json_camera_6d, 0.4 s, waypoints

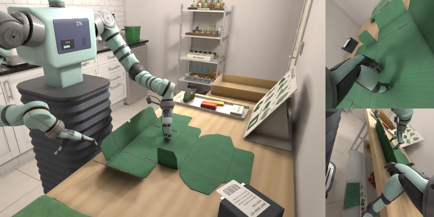R -318 164 835, -2 91 41, 94 -12 33, 81, tips 13 -30 90, 18 109 90, 3 110 91. L 11 116 990, -3 89 46, -16 -46 88, 41, tips 13 -12 104, 17 -66 105, 3 -66 105. Base. Camera 528, 2 -91 -41
{"right": {"position": [-0.318, 0.164, 0.835], "rotation": [-0.352, -0.387, 0.852, 0.936, -0.125, 0.330], "gripper": 0.081, "thumb": [0.013, -0.030, 0.090], "index": [0.018, 0.109, 0.090], "middle": [0.003, 0.110, 0.091]}, "left": {"position": [0.011, 0.116, 0.990], "rotation": [-0.987, 0.044, -0.155, -0.158, -0.456, 0.876], "gripper": 0.041, "thumb": [0.013, -0.012, 0.104], "index": [0.017, -0.066, 0.105], "middle": [0.003, -0.066, 0.105]}, "base": [0.000, 0.000, 0.000]}

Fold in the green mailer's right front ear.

{"right": {"position": [-0.295, 0.182, 0.836], "rotation": [-0.272, -0.397, 0.877, 0.962, -0.092, 0.257], "gripper": 0.081, "thumb": [0.013, -0.031, 0.089], "index": [0.018, 0.110, 0.090], "middle": [0.003, 0.110, 0.091]}, "left": {"position": [0.011, 0.121, 0.994], "rotation": [-0.987, 0.041, -0.155, -0.156, -0.472, 0.868], "gripper": 0.043, "thumb": [0.013, -0.012, 0.104], "index": [0.018, -0.068, 0.106], "middle": [0.003, -0.068, 0.106]}, "base": [0.000, 0.000, 0.001]}
